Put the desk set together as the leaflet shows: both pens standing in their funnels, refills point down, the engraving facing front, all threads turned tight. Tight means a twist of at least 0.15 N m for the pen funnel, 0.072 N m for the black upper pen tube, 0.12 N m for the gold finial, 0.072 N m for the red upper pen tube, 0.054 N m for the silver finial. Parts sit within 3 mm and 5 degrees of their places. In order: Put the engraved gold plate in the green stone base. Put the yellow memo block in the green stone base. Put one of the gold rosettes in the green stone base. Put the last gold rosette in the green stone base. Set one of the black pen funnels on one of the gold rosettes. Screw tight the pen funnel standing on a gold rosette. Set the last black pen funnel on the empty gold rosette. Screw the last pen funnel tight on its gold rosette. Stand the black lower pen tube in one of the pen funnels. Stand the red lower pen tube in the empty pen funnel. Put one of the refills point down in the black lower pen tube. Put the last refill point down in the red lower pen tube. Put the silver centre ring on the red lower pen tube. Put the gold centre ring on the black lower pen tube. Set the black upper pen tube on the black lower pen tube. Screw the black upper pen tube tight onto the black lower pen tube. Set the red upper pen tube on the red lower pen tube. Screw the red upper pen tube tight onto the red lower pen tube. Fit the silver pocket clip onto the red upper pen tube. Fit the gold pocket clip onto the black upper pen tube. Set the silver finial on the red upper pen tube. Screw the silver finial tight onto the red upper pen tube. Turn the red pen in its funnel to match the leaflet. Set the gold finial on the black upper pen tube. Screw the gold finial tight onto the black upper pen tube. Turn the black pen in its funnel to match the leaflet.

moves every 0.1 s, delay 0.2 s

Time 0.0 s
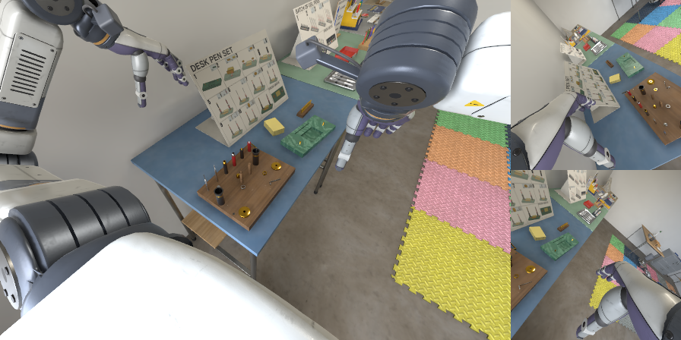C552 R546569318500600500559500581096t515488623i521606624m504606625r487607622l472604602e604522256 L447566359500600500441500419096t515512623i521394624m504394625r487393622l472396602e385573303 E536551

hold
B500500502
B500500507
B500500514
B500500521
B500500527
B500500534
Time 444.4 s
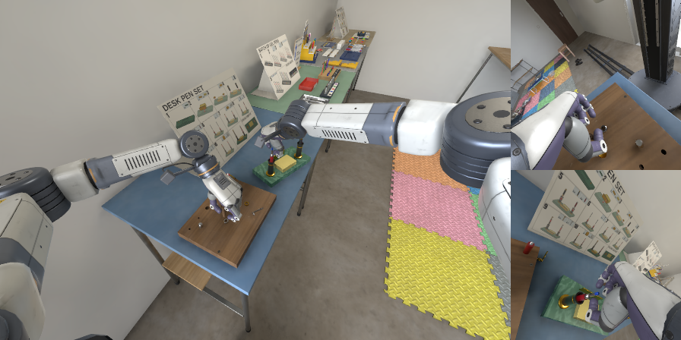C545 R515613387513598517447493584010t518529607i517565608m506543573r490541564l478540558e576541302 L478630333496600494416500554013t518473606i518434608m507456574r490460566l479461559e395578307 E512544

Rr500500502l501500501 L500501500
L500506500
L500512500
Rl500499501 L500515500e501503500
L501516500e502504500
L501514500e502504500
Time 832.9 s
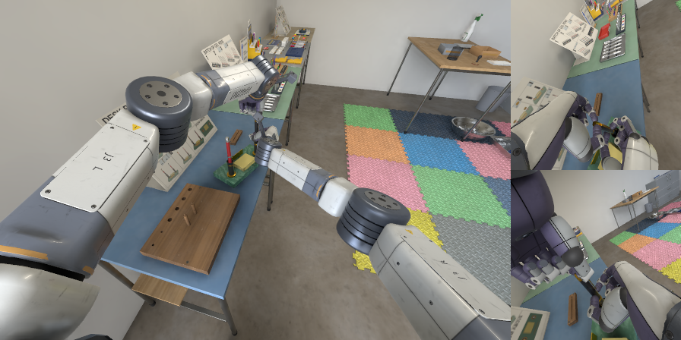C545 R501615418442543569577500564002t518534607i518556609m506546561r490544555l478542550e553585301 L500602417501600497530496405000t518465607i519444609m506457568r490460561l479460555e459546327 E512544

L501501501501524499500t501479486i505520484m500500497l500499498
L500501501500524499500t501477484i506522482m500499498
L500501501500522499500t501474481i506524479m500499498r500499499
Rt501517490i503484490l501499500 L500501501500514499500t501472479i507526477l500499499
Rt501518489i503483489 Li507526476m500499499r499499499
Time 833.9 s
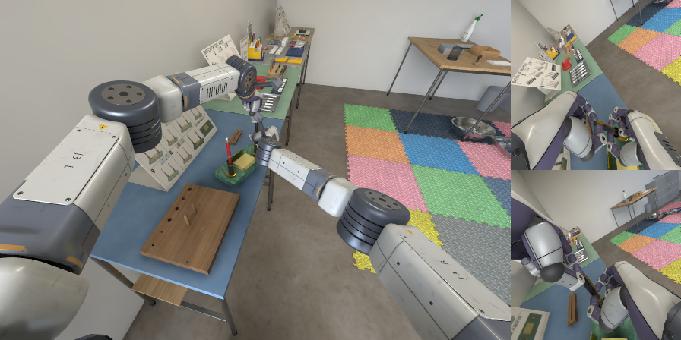C545 R501615418443543569577500564002t518534607i519556608m506545562r490544555l478542550e553585301 L500601418502600496475497403001t522465607i518443609m507455562r490458556l478458551e446548328 E512544

L500501501501522499500
Rt503529477 L500501501500523499500
L501501501500523499500
L501501500501521500500
L501501500501513500500
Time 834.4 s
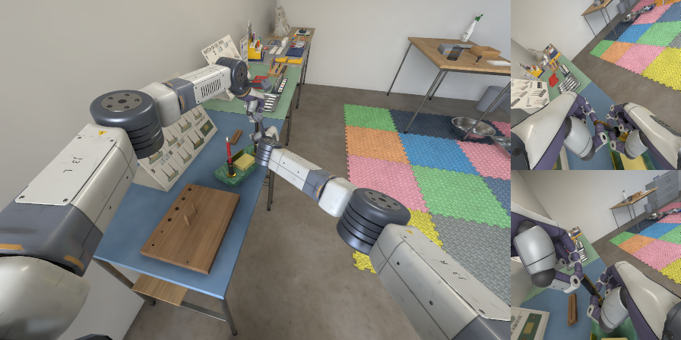C545 R501615418443544570577500564001t518534607i519556608m506545562r490544555l478542550e554585301 L500601418502600496447498415000t524464607i518443609m507455562r489457556l478458551e446552328 E512544

Lt495474479i507527475
Rt504527479i506473476 L498500501500501500500t498479484i505522482
Lt498479483
Li506523481
Lt499478482i506523480
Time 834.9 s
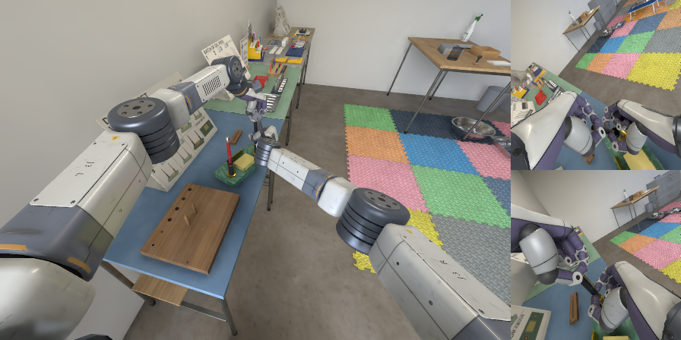C545 R500615418442543569577500564001t517535607i519557609m506545562r490544555l478542550e553585301 L501602418502600496431499428000t524455603i520450606m507455562r489457556l478458551e451554328 E512544

Lt497486489i504516487m500500502r500501502l500501501
R502502501 L497501501500499500500t495504499i500499497m500501507r501503506l501502505
Lt493523509i498485501m500500507r500502509l501503506
L497501501500498501500t493524510i498482502m500501509r500502507l501502507
Lt493523511i497482502
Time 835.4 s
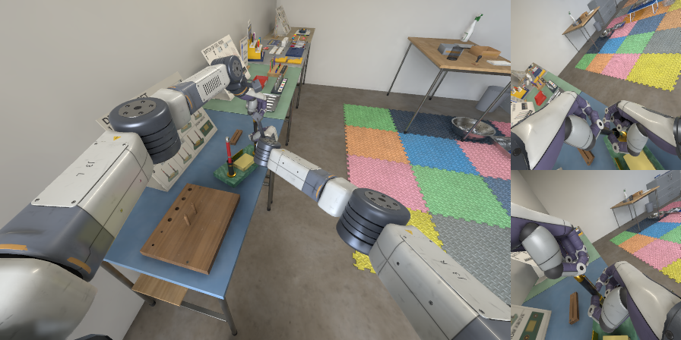C545 R500615418442543569577500564001t517535607i519557609m506545562r490544555l478542550e553585301 L501602418502600496431499427000t527445595i520452606m507456566r490459559l478460554e451555328 E512544

Lt492517509i498484502r500500502l500500502
L498500503501499500500i498485503m500500502l500500501
L498499503501496500500i498486504r500500501
Ri507472474 L498499503500484501500t499500500i497486504e487490499
L498499503500471502500i497486505
